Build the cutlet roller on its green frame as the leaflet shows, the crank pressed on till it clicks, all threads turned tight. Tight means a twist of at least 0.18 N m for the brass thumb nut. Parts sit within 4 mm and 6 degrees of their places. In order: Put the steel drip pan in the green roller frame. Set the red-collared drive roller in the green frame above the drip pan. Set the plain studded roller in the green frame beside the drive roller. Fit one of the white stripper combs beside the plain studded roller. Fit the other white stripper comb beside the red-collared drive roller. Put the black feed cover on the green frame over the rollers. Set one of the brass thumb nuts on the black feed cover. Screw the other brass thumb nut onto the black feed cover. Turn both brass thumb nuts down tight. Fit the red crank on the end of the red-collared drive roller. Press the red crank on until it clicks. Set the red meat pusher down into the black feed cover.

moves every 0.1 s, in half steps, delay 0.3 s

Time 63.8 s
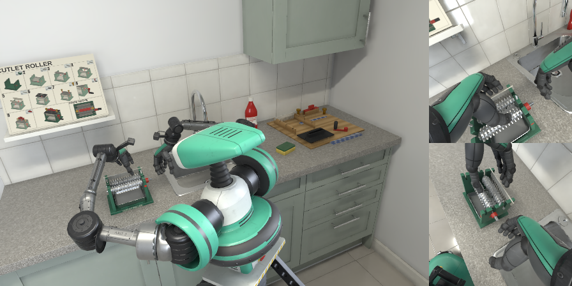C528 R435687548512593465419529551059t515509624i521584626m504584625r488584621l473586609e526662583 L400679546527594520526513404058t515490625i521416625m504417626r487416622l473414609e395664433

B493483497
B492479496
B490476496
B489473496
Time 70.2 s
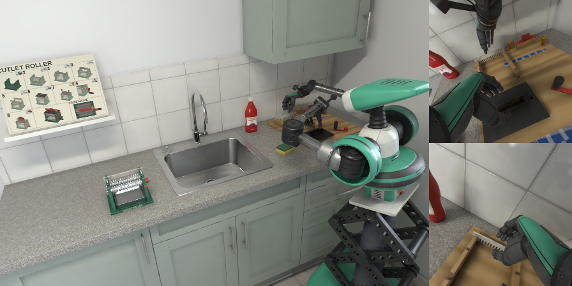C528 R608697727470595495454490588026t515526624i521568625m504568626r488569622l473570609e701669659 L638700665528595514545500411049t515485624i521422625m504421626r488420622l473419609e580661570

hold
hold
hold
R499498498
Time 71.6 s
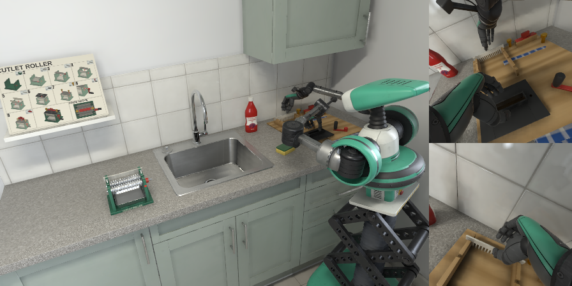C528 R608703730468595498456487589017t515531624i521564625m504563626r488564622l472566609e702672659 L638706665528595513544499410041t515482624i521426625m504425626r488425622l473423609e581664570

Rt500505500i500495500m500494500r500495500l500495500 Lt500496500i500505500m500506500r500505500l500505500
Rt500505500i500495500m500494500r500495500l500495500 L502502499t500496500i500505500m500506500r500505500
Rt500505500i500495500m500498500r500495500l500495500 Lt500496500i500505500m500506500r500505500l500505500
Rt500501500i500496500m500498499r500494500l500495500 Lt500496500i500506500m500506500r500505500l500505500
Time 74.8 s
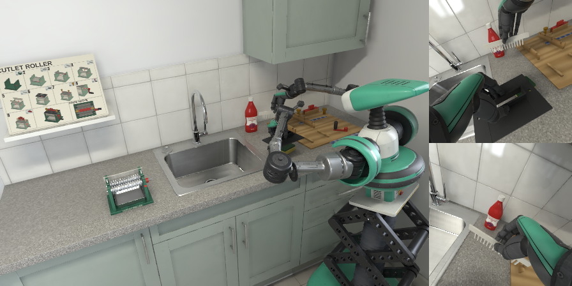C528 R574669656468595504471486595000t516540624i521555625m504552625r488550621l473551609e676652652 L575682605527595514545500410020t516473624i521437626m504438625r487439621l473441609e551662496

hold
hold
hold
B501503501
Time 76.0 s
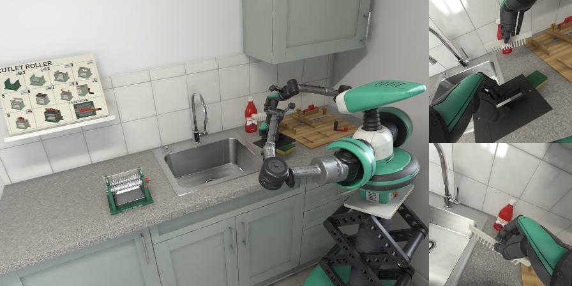C528 R561668648468595503470487594000t516540624i521555625m504552625r488550621l473551609e659652646 L561681597527595514546500411020t515473625i521438626m504438625r487439621l473441609e540662487

B521555514
B523559514
B524562515
B525565516
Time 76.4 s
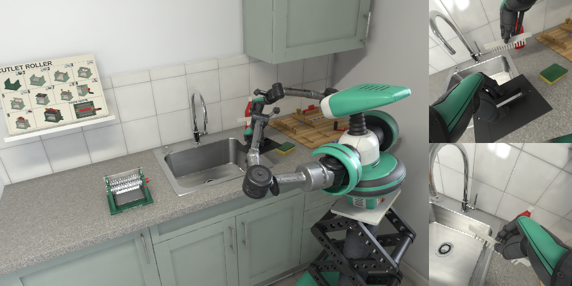C528 R538668636468595502467486593000t516540624i521555625m504552625r488550621l473551609e635652637 L540681585526595515549500413020t515473625i521438626m504438625r488439621l473440609e521662474

B526568517
Ll501502500 B526569517
B526570517
B527570518
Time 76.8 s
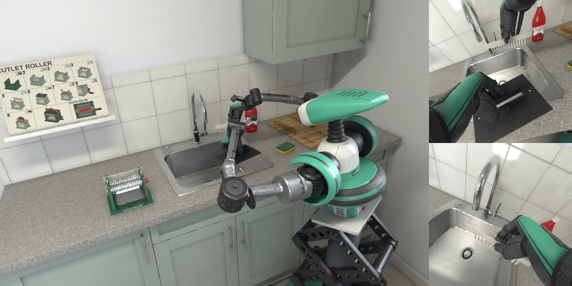C528 R507668619468595501463487592000t516540624i521555625m504552625r488550621l473551609e604652624 L511681568526595516553500415020t515473625i521438626m504438625r488439621l472441609e497662456

B527570518
B526569517
B526568516
B525566516
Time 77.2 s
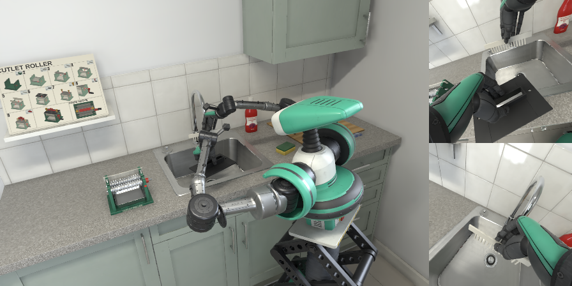C528 R473668598468595499458486590000t516540624i521555625m504552625r488550621l473551609e570652608 L481681547525595517557500418020t515473625i521438626m504438625r488439621l473441610e473662434

B524563516
B522559515
B521555514
Rt498523490m501495498r500497498 B520551512
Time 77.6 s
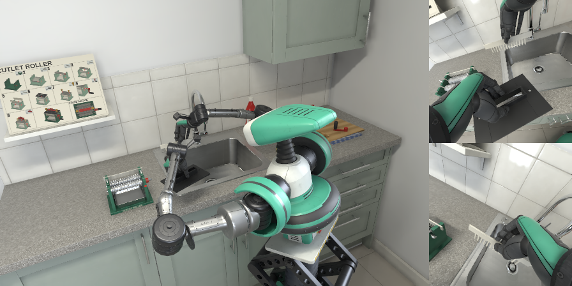C528 R443668577468595498454487588000t516540624i521555625m504552625r488550621l473551609e540652592 L452682526524595519561500421020t515473625i521438626m504438625r488439621l473441610e450662414

B518546511
B516540510
B513535509
B511529507
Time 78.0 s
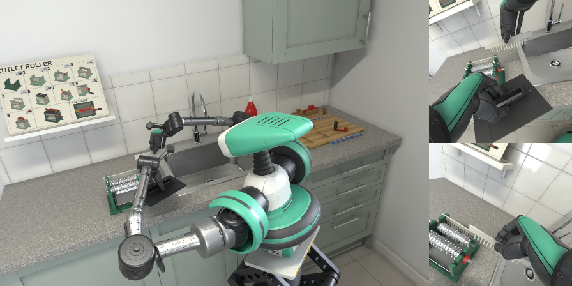C528 R419668558468595496450486586000t515540624i521555625m504552626r487550621l473551609e516652578 L430681508524595520564500423020t515473625i521438626m504438625r488439621l473441610e434662396

B509523505
B507516504
B504510503
Lt498473491m500507498r500501500l501503499
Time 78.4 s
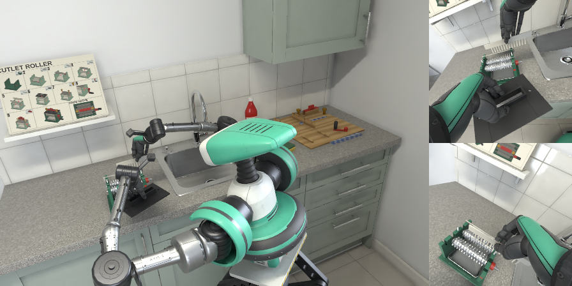C528 R404668546468595496448486584000t515540624i521555625m504552626r487550621l473551609e503652569 L417682497523595520566500425020t515473625i521438626m504438625r488439621l473441610e424662386

hold
hold
hold
hold
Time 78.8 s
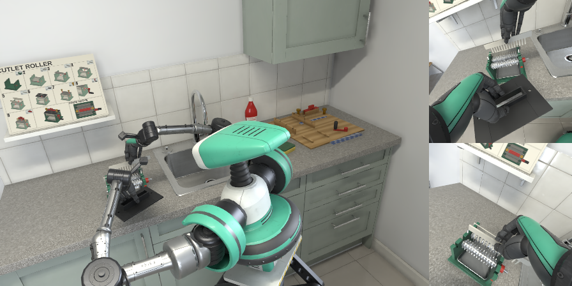C528 R401668543468595495448487584000t515540624i521555625m504552626r487550621l473551609e500652567 L414682494523595520567500425020t515473625i521438626m504438626r488439621l473441610e422662384

R484520477500510500500
R472538456501520502500
R467546450501522502500
R472538459501518502500
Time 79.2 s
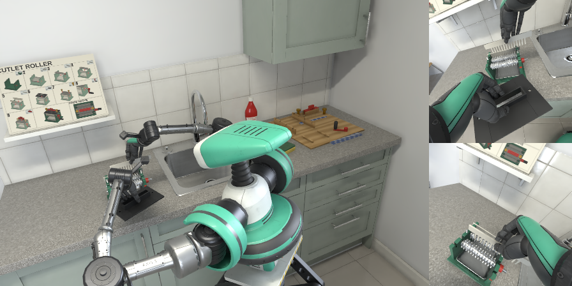C528 R401668543468595496448486585000t515540624i521555625m504552626r487550621l473551609e498652566 L414681494523595520567500425020t515473625i521438626m503438626r488439622l473441609e422662384

R484522477501512502500
hold
hold
R503498501
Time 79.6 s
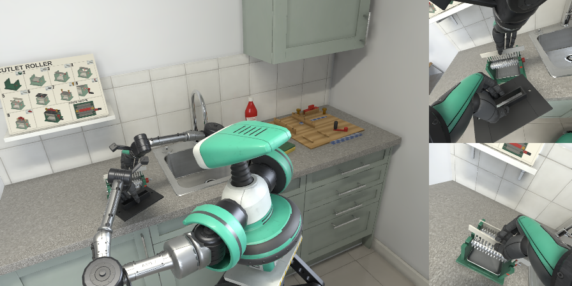C528 R394677534467594501461486591000t515540624i521555625m504552626r487550621l473551609e490654558 L414681494523595520567500425020t515473625i521438626m503438626r488439622l473441609e422662384

hold
hold
R501502497501492502500
R503504498501484502500
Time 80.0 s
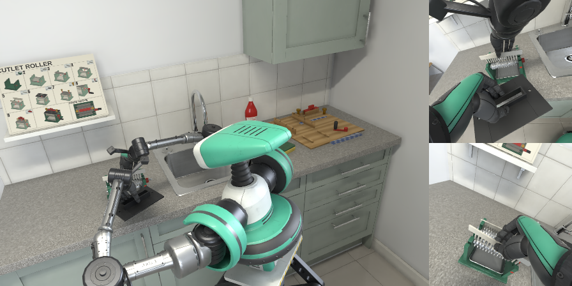C528 R394677534467594501462485591000t515540624i521555625m504552626r487550621l473551609e489654558 L414681494523595520567500425020t515473625i521438626m503438626r488439622l473441609e422662384

R506504498502480503500
R505504497504482502500
R503506498503488501500e510498510 Lt497473490r500502499l501502499
R500508500
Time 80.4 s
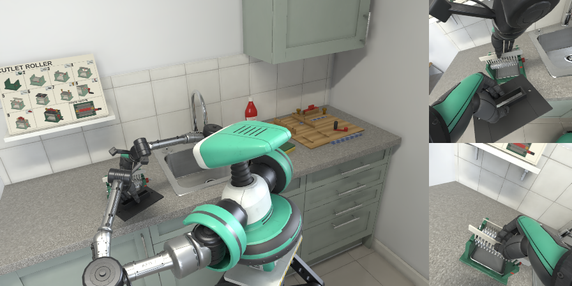C528 R395678534465594499454484587000t515540624i521555625m504552626r487550621l473551609e492655561 L414681494523595520567500425020t515473625i521438626m503438626r488439622l473441609e422662384

R500514500
R502524499
R502542499 Ll501501500
R502556499
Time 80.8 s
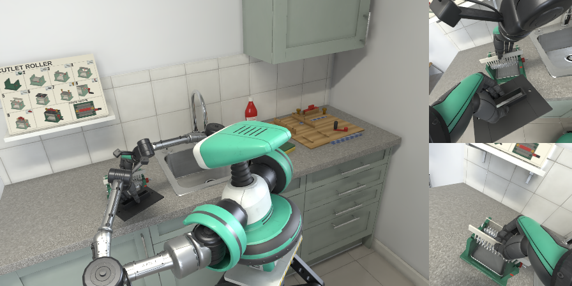C528 R395680533465594499450483585000t515540624i521555625m504552626r487550621l473551609e493656562 L414681494523595520567500425020t515473624i521438625m503438626r488439621l473441609e422662384

R502548499
R502528499
R502510499i499485493r501497499
hold
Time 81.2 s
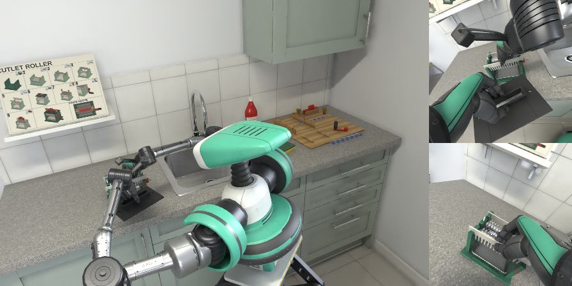C528 R395690533465594499450482585000t515540624i521555625m504552626r487550621l473551609e493661563 L414681494523595520567500425020t514473624i521438625m503438626r488438621l473440610e422662384

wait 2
Rt498517493i498488495m500496498r501498499
Rt499506498i499496499m500498499r500499500 L500496500
Rt500499500i500501500m500501500r500501500l500501500
R502500499t500499500i501501500m500501500r500501500l500502500
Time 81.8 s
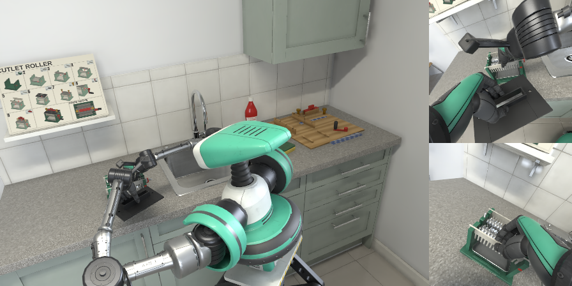C528 R395691534465594499450482585000t516540624i522555625m504553626r488550621l473551609e493661564 L414681494523595520567500425020t514473624i521438625m503438626r488438621l473440610e422662384

Rt500498500i501502500m500502500r500502500l500503500
Rt500498500i500502500m500502500r500503500l500503500
Rt499494500i500505500m500507500r500507500l499507500 L501498497
R500494500i500505499m500507499r500509500l499507500
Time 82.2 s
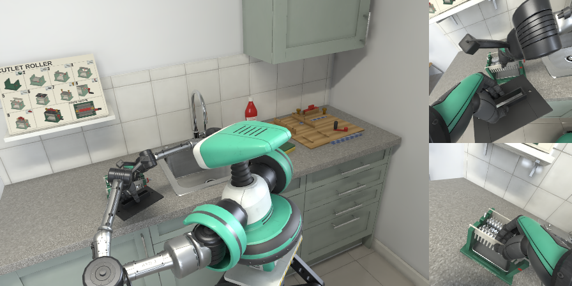C528 R395691533465594499450482585002t516539624i522558626m504555626r488552622l473553609e493661564 L414681494523595520567500425020t514473624i521438625m503438626r488438621l473440610e422662384

R503470505i500503499m500505499l500508500e502482499
R508442512i499500500e509470503 L499498506t499473491i500514495r500501500l500503499
R518422529e522468514 L489494530500506500500
R527418547e532466522 L475490556500510500500
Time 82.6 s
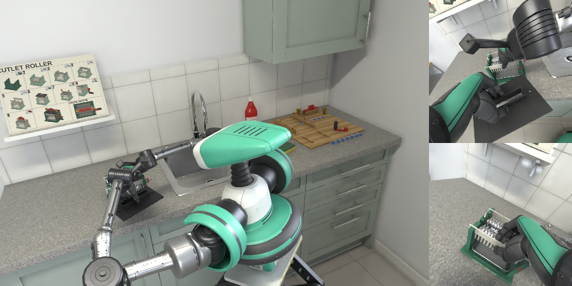C528 R395689534465594499449482585014t515533624i522562625m504561625r488560622l472561609e493660564 L414681494523595520567500425020t514473624i521438625m503438626r488438621l473440610e422662384

R531416556 L462488582500514500500
R533414558 L454484595500516500500
R533416555 L453484598500518500500
R534418552 L453480598501518502500
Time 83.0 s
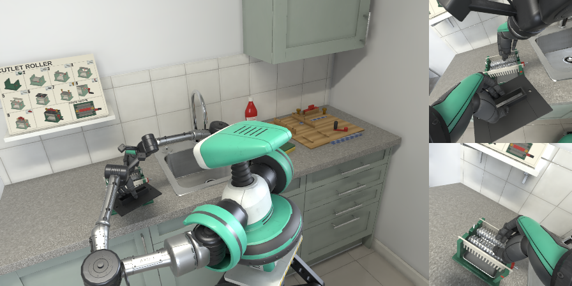C528 R401670543465594499449483585014t515533624i521561625m504562625r488562622l473564609e499653567 L408679507525595518560499420020t514473625i521438625m503438626r487438622l472440609e418661395

R527432542 L453480598501516502500
R520450532 L452480599501516502500e505484613
R511474516 L452480599503516501500e515480621
R505490507 L456484594504516502500e525482624
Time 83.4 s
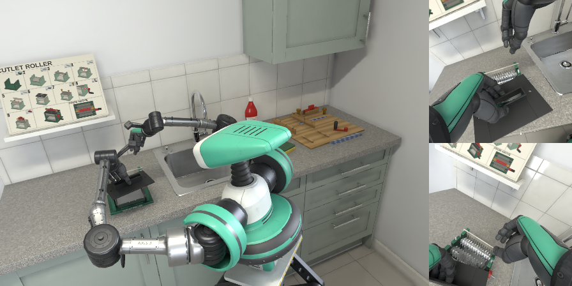C528 R407656553465594498449483585014t515533624i521561625m504562625r488562622l473564609e506648571 L399676525527595515551499414020t514473625i521438625m503438626r487438622l472440609e414659418

Re501496502 L469506568501514502500e527496591
L483524536501510502500
L492520510
L497506499
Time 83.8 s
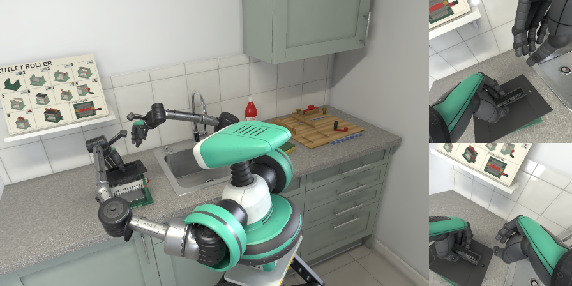C528 R408653555466594498449483585014t515533624i521561625m504562625r488562622l473564609e507647571 L391675543529595511540499408020t514473625i521438625m503438626r487438622l472440609e419656442

L501498497501500502500
hold
hold
hold
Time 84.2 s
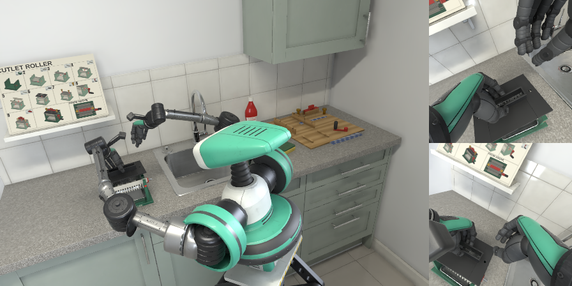C528 R408653555465594498449483585014t515533624i521561625m504562625r488562622l473564609e507647571 L390678544529595512538500408020t514473625i521438625m503438626r487438622l472440609e419658444

hold
R502500499
Lt500473491m501508497r500503499l501502499
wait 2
L499504503500506500500
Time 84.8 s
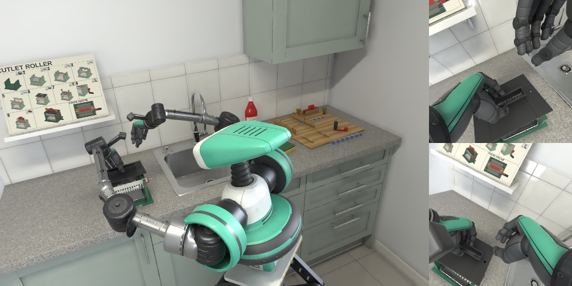C528 R408653555465594498449483585014t515533624i521561625m504562625r488562622l473564609e507647571 L390678545529595512538500408020t515473625i521438625m503438626r487438622l472440609e419658444

R502498499 L500508507498510501500
L502510506
L501508502
L499512498
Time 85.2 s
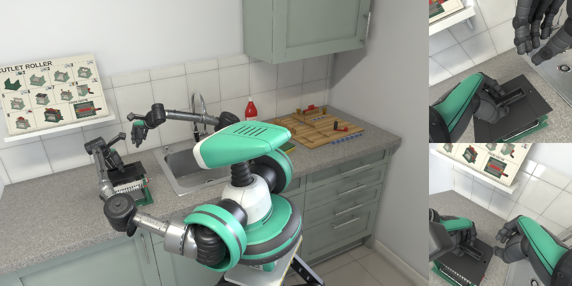C528 R408653555465594498449483585014t515533624i521561625m504562625r488562622l473564609e507647571 L390679545529595510535500406020t515473625i522438625m504438626r487439621l473440609e420658446

L499518498
L502522499
L502522499
L500512500
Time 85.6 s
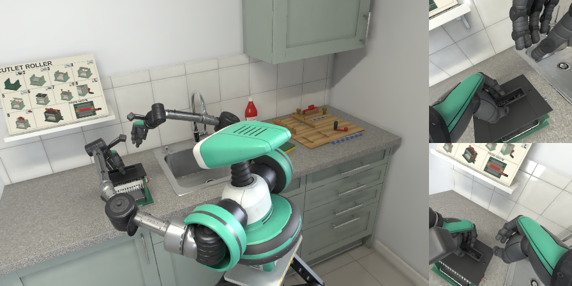C528 R408653555465594498449483585014t515533624i521561625m504562625r488562622l473564609e507647571 L390682545529595510534499406020t515473625i522438625m504438626r487439621l473440609e419660446

hold
hold
hold
Rt500498501i500502501m500499500
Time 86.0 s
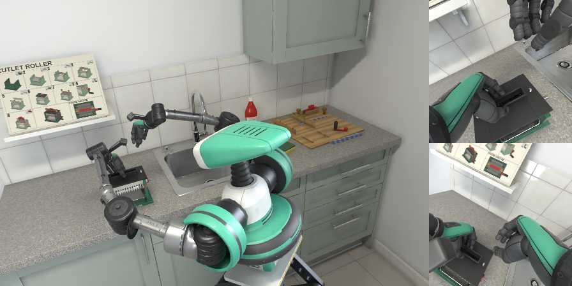C528 R408653555465594498449483585014t515533624i521561625m504562625r488562622l473564609e507647571 L390685546529595510534499406020t515474625i522438625m504438626r487439621l473440609e419661445

Rt500489502i500513502m500494496r500496497l500499500
Rt499474502i497529502m501482476r502482484l503488495 Lt500473491l500501500
Rt500463499i495537498m502484461r503476462l507476478
Rt501466497i495531496m501491462r502484457l506477463
Rt501478496m501500475r500497464l502490461
Rm500500488r500503481l500499474
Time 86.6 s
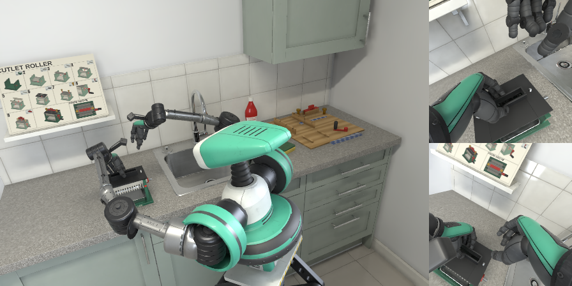C528 R408653555465594498449483585051t514503626i517595627m506543593r489539594l478544595e507647571 L390685546529595510534499406020t515474625i522438625m504438626r487439621l473440609e419661445

Rm500499494r500502493l500500490
Rm500499497r500500498l501500498
Rr500500499l500500498
Rl500500498
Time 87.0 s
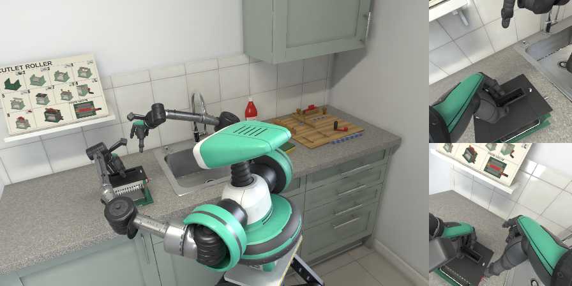C528 R408653555465594498449483585072t515488623i516606624m506544576r490540567l479539562e507647571 L390685546529595510534499406020t515474625i522438625m504438626r487439621l473440609e419661445

Rl500500498
R508500504500502500500t500510502i500491502 L502500499t500482495i499509497m500505498r500501500
R529506517499504498500t500515502i500485502 Lt500496499i500502499m500501499l500501500
R552510532499508496500t500516501i500484501 L499498498t500501500i500499500m500499500r500499500l500499500
R571514546498510494500t500512500i500488500 L500498500t500501500i500499500m500499500r500498500l500498500
R581516551497512492500t500501500i500499500e563510532 Lt500501500i500498500m500498500r500497500l500497500
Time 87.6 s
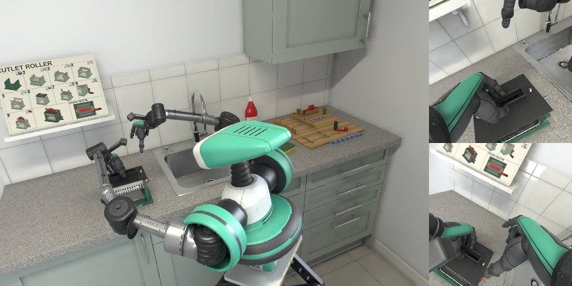C528 R409653556465594499450483585065t515492624i516601625m506543574r490540566l479539560e509647572 L390685545529595510534500406021t515474625i521438625m504438626r487438622l473440609e419661445

R582518552498514490500t500511500i500489500m500500498r500500498l500500498e567510529 Lt500502500i500497500m500497500r500497500l500497500
R582518552498514490500t500504500i500497500m500501500r500500499l501500500e566510525 Lt500505500i500493500m500492500r500492500l500491500
R584520554498514490500t500511500i500491500m500500499r500500499l500500499 Lt500505500i500492500m500491500r500492500l500490500
R584518554499512491500t500498500i500503500m500500501r500500501l500500501 L500490500t500502500m500494500l500490500
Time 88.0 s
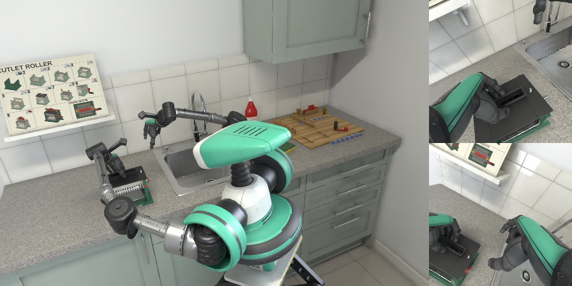C528 R426657567470595500457486589044t515506625i516587626m506543574r490540566l478539560e522650579 L390685545529595510534499406026t515477625i521435625m504436626r487436622l473437609e419661445

R582518552499512491500 L503462498t500499500r500497500
R584518551499514491500 L516438491
R584516551498514490500 L547440473e489476456
R577516549497512492500 L570462457e479490427
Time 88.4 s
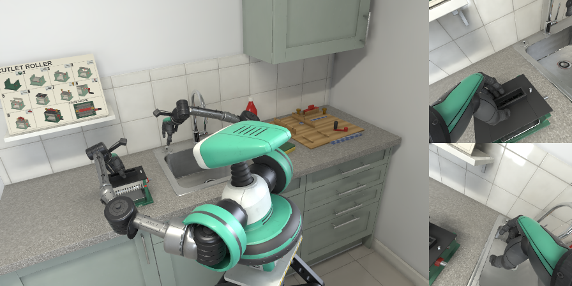C528 R444661578476597502465490593038t515511625i516583626m506543574r490540566l478539560e536654583 L390682545529595510534499406038t515480625i521427625m504428626r487428622l473426609e419660445

R562512537498510494500 L569480455e482500428
R541510525498506494500 L552492466e489504452
R519504514 L527498483e495504475
Le499502491
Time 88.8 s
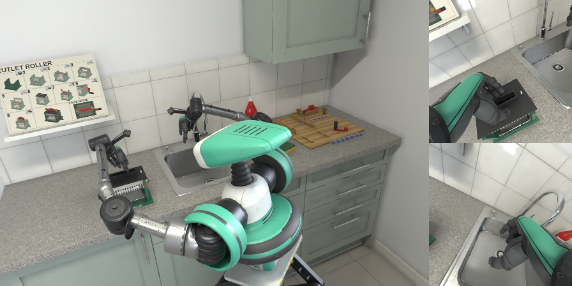C528 R459664587480598502473493596040t515509625i516584626m506543574r490540566l478539560e550657584 L400673539528595510534500406037t515479625i521427625m504428626r487427622l473425609e416657434

hold
hold
R502498499
hold
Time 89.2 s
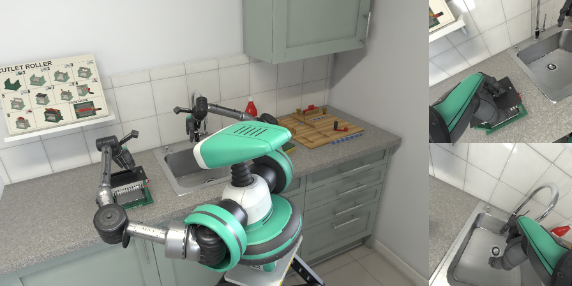C528 R463665590483599501474494596040t515509625i516584626m506543574r490540566l478539560e552658584 L405673536528595510534500406037t515479625i521427625m504428626r487427622l473425609e416657431

L500500500
hold
hold
R502498499
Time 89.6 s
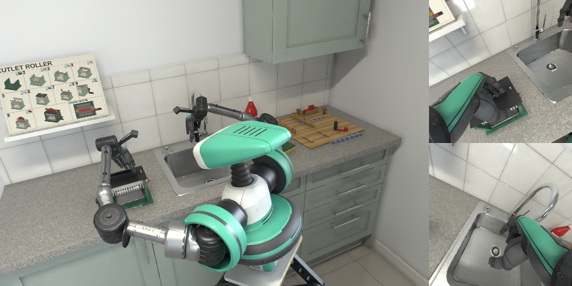C528 R463665590483599502474494596040t515509625i516584626m506543574r490540566l478539560e552658584 L405673536529595510534499406037t515479625i521427625m504428626r487427622l473425609e416657431

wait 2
B499499500
R500500500 B498496500
B496493499
B494489499
B492486498
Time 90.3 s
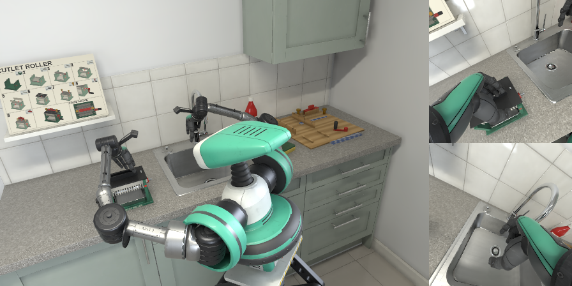C528 R463665590483599502474494596040t515509625i516584626m506543574r490540566l478539560e552658585 L405673536529595510534499406037t515479625i521427625m504428626r487427622l473425609e416657431

B491482498
B489479498
B487476498
B486473497
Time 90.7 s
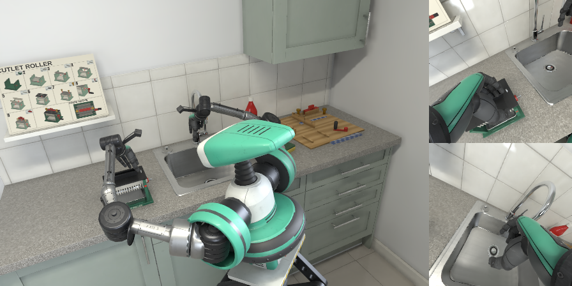C528 R469665593483599502474494596040t515509625i516584626m506543574r490540566l478539560e559658588 L410673540529595510534499406037t515479625i521427625m504428626r487427622l473425609e422657435

B484470497
B483467497
B481465497
B480462496
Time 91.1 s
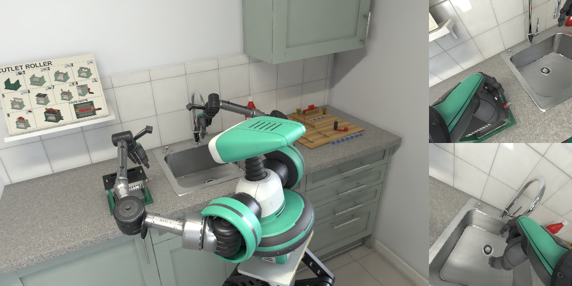C528 R480665599483599502475494597040t515509625i516584626m506543574r490540566l478539560e570658594 L421673546529595509533499406037t515479625i521427625m504428626r487427622l473425609e432657442

B478460496
B477458496
B476456496
B476454495
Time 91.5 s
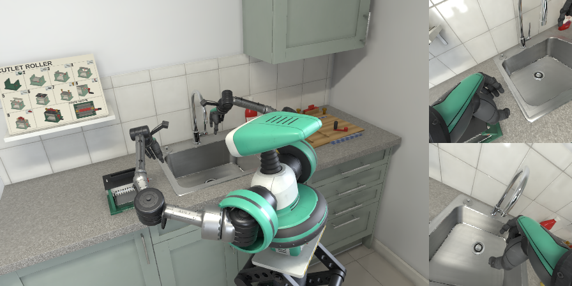C528 R496665608483599502476494597040t515509625i516584626m506543574r490540566l478539560e587658602 L437673556529595509532499405037t515479625i521427625m504428626r487427622l473425609e448657452

B475453495
B474452495
B473450495
B473449495
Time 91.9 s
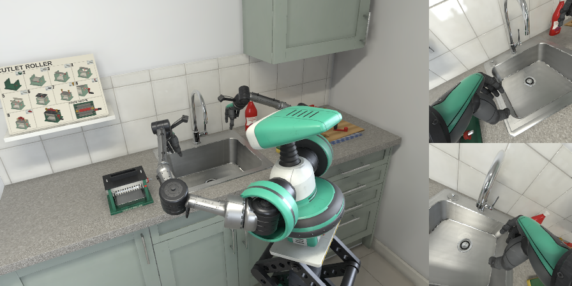C528 R517665619483599502477494597040t515509625i516584626m506543574r490540566l478539560e608658612 L457673568529595509531499405037t515479625i521427625m504428626r487427622l473425609e466657464

B473449495
B473449495
B473449495
B473449495
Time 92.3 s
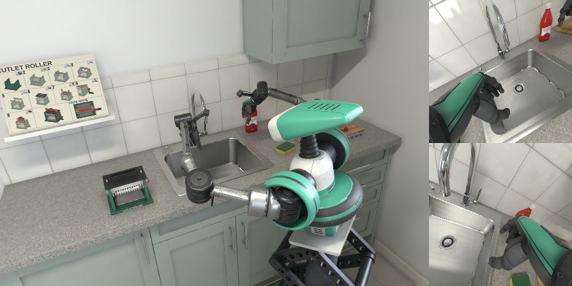C528 R540665631483599502479494598040t515509625i516584626m506543574r490540566l478539560e631658623 L479673581529595508529499404037t515479625i521427625m504428626r487427622l473425609e487657477

B473450495
B473450495
B473451495
B474452495
